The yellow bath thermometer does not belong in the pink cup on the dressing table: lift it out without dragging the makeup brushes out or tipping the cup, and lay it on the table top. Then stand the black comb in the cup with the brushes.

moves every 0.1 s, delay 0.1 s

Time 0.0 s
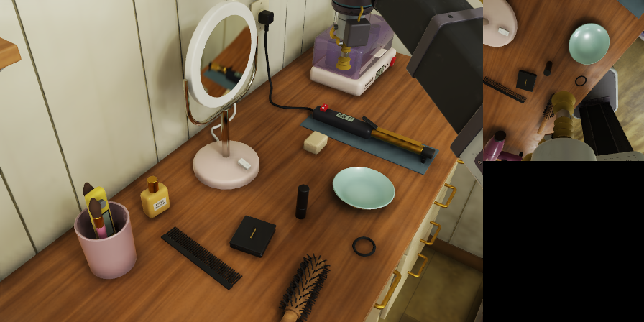C541 R540594419500600500599500516040e548553396

hold
R494503497502500501500
R484508492506500503500
R474513485510501505500
R467516481512501507500
R461519478514501510500
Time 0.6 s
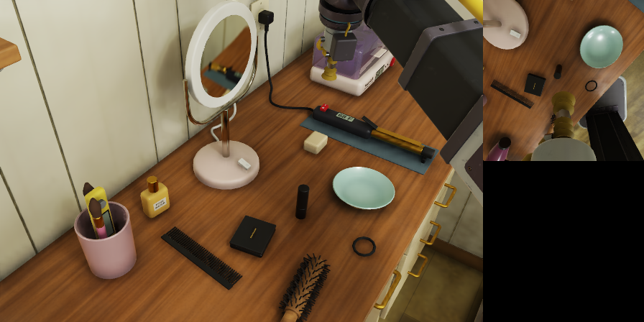C541 R532598415495599510599503515040e545555390

R457520477515501511500
R455522476514502513500
R455521476513502514500
R456521475512502515500
R457520475511502516500
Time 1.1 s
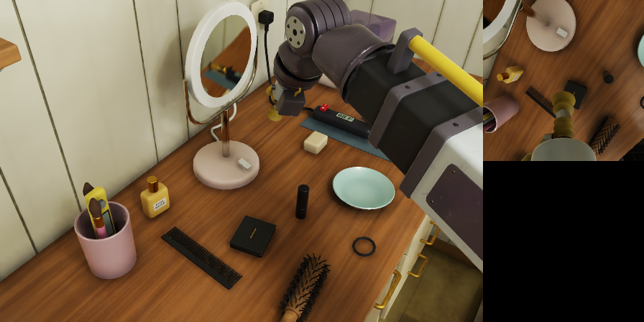C541 R509609403476591534597520515040e535568367

R458520476510502517500
R460519477509502518500
R462518477508502518500
R463517477507502519500
R465516477505502519500
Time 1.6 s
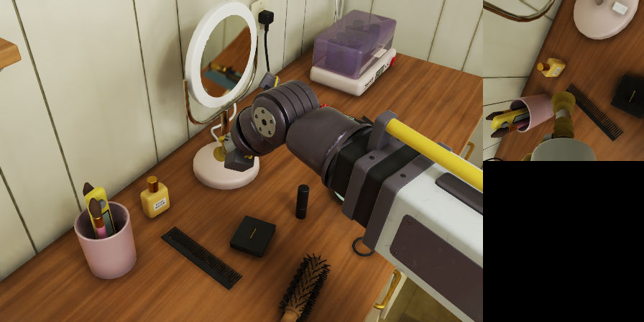C541 R488619390453572550587546517040e528584349

R467514478504502519500
R469513480504501519500
R471513481503501519500
R474511482502502519500
R476509482502502519500
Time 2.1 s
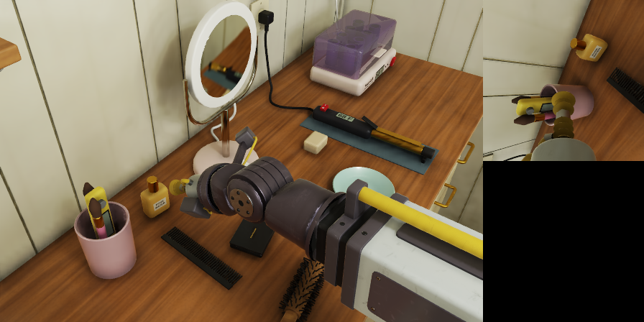C541 R472626380434549556568571518040e523599337

R478508483502501520500
R481508484501500520500
R483507485500501519500
R485505486500501519500
R488503486501500518500
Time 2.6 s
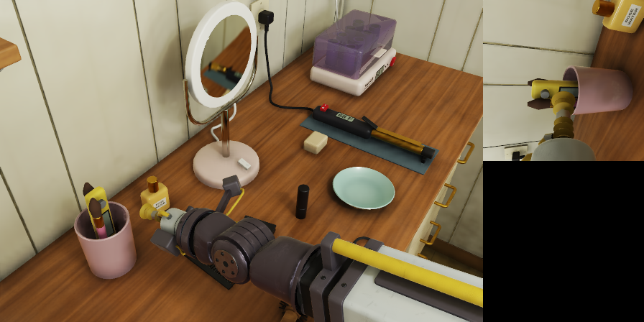C541 R461631372423522559540590518040e518613329

R491502487501499517500
R493501490500500515500
R495501493500500511500
R498500497500500507500
hold
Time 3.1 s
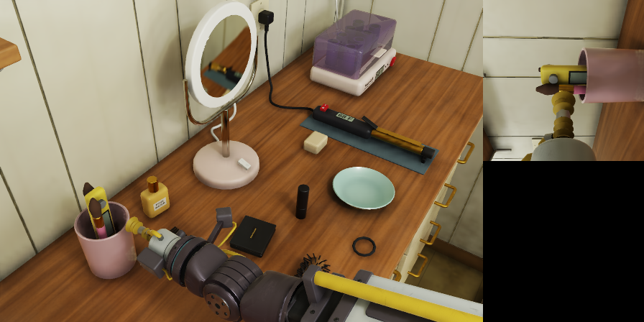C541 R457632367420501559516597519040e516622325

hold
R499500500
R495501503
R491503507
R488504509
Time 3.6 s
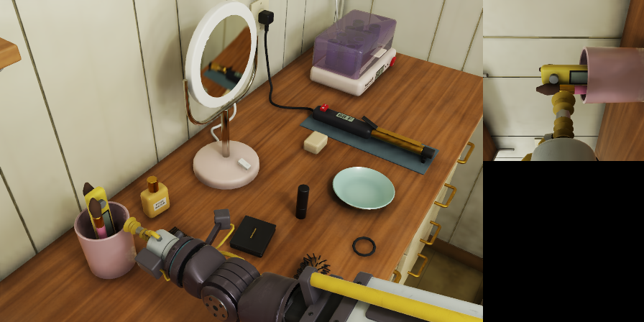C541 R456632367420500559514597519040e515623325

R488504509
R487503510
R487502510
R488501509
R489501508
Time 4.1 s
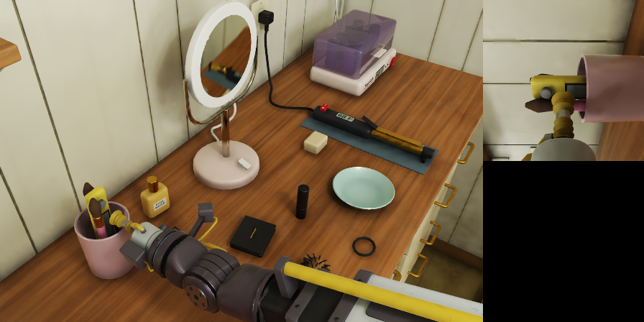C541 R450633372420500559514597519040e508625330

R491500507
R493500505
R495500503
R497500502
R498500502
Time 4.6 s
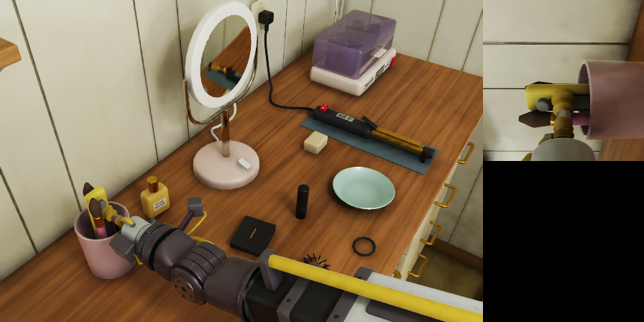C541 R446634375420500559514597519040e504626333

hold
hold
hold
R500500500500500500460
hold
hold
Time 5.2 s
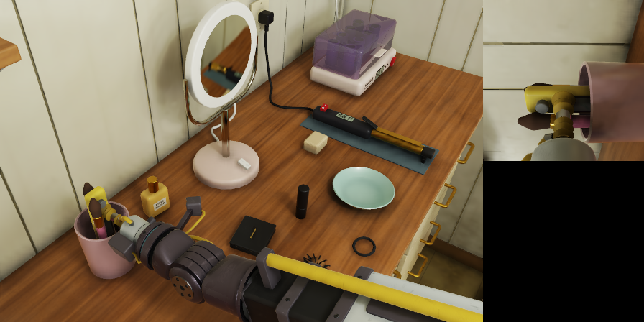C541 R445634376420500559514597519040e504626333

hold
hold
hold
hold
hold
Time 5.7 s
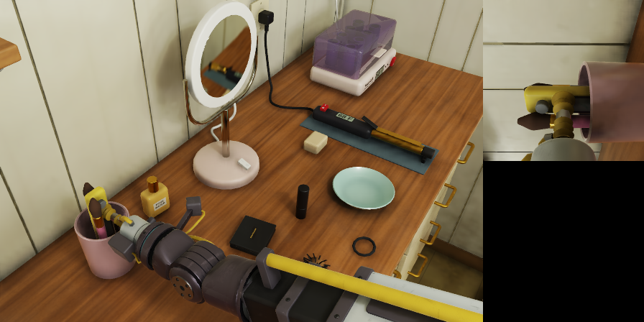C541 R445634376420500559514597519000e504626333

R501499500
R501496501
R502491502
R503481504
R505471505
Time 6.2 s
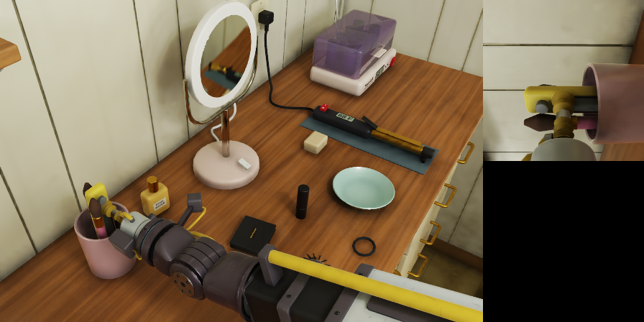C541 R446631376420500559514597519000e504625334

R506461503
R505455501
R504453500
R503456500
R502465500
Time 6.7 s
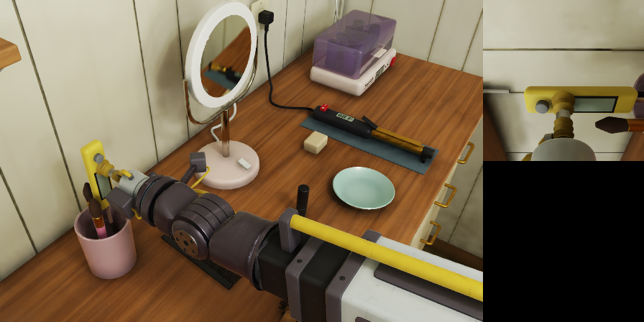C541 R448610377420500559515597519000e507608334

R501474500
R501486500
hold
hold
hold
R503501498498500497500
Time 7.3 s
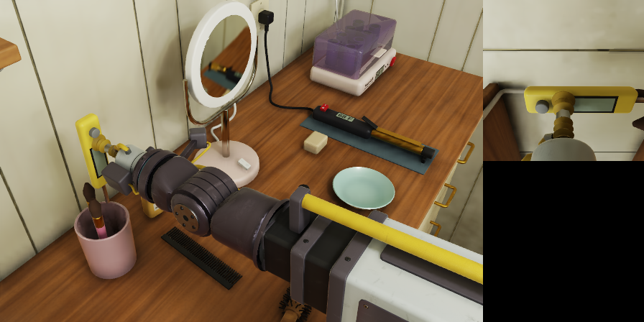C541 R449601377420500559514597519000e508599334

R506501495495500493500
R511502493493499490500
R513504492491499487500
R514505491489499486500
R515506491488500485500
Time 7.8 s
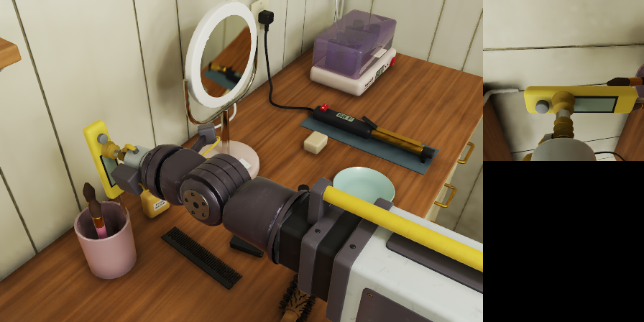C541 R453602374420520557529595509000e511593332

R515507491489500485500
R514509491489500484500
R513511491489500484500
R513512492489500484500
R512514492488500484500
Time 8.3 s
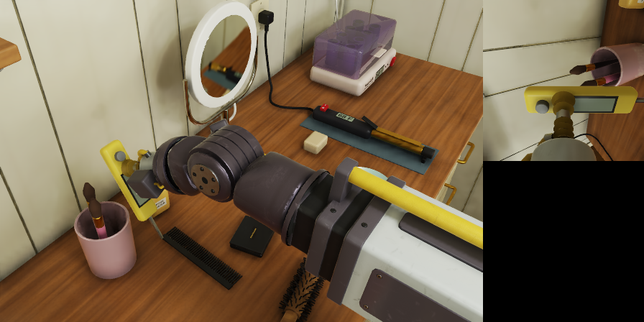C541 R461607369430551550554584490000e514584330

R511516492488500485500
R510519493489500485500
R509522493489500484500
R508526494489500484500
R507530494489500484500
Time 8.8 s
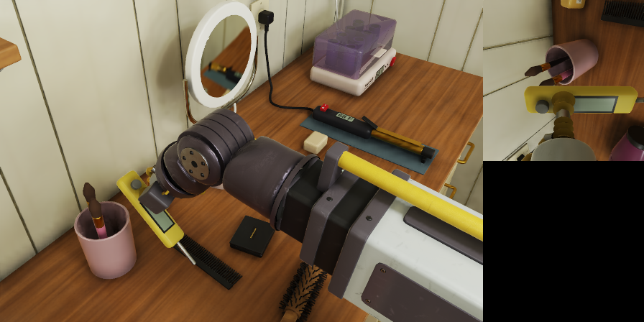C541 R466617365448577537575562475000e512581332

R505533495489500484500
R504535495489500484500
R504537495489500484500
R504537495489500484500
R503538495489500484500
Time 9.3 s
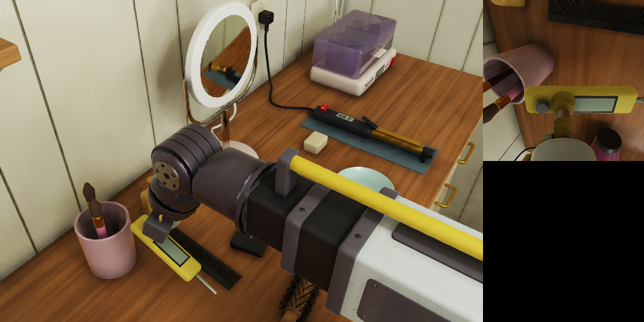C541 R469635362473594519588533465000e503588338

R503537495489500484500
R503535496490500486500
R503533497491500488500
R502530498494500491500
R501524499496500495500
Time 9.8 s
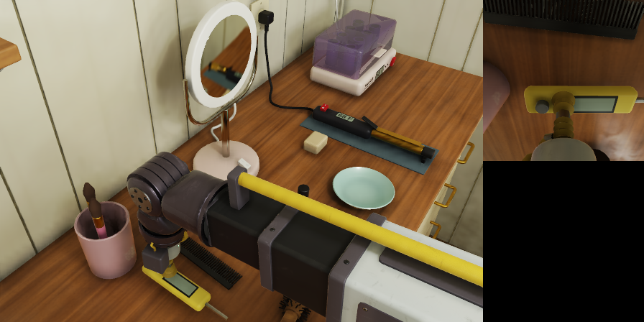C541 R470653360497600502593504462000e492602344

R501518499
R500511500
R500505500
hold
hold
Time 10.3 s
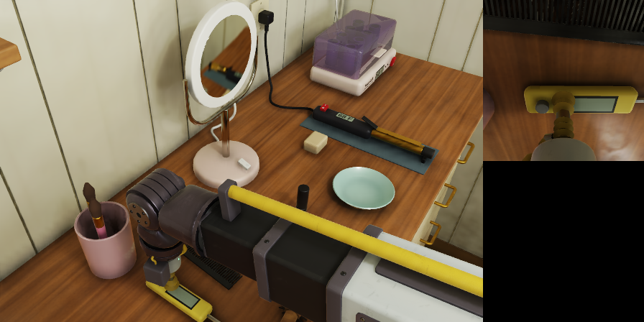C541 R470660360500600500593500462000e490608346

R500500500500500500530
hold
hold
hold
hold
hold
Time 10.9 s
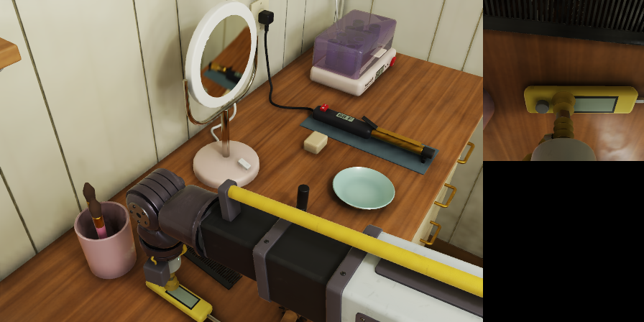C541 R470660360500600500593500462040e490608346

R500496501501500500500
R500489504501499501500
R501487514501496502500
R502492529500492501500
R501499541500489499500
R501502546500488498500
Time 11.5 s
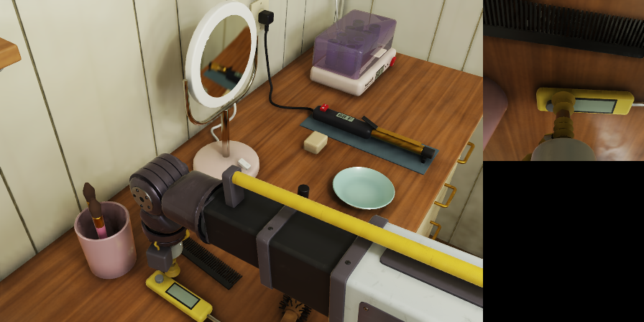C541 R471656366498600501595502468040e491605351

R501502542500491499500
R501500532500495500500
R501499520500498500500
hold
hold
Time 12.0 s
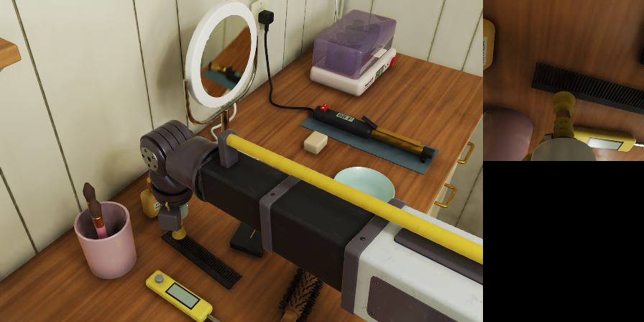C541 R471657385500600500598500480040e490606368

hold
hold
R500506500
R501511500
R501513500
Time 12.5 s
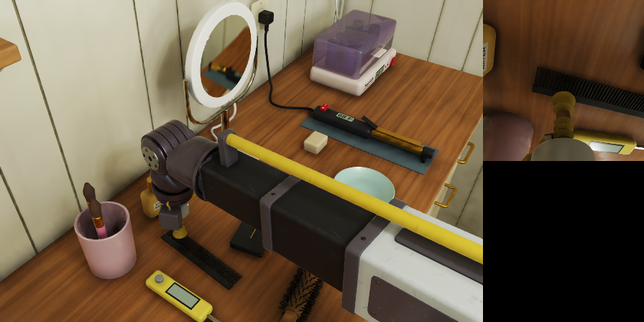C541 R472658385500600500598500480040e490606368

R500511500
R500509500
R500506500
R500504500
R500503500
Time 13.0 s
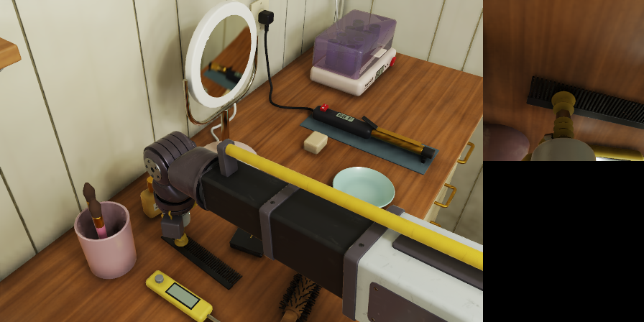C541 R472663385500600500598500480040e490611368

hold
hold
hold
R500500500500500500460
hold
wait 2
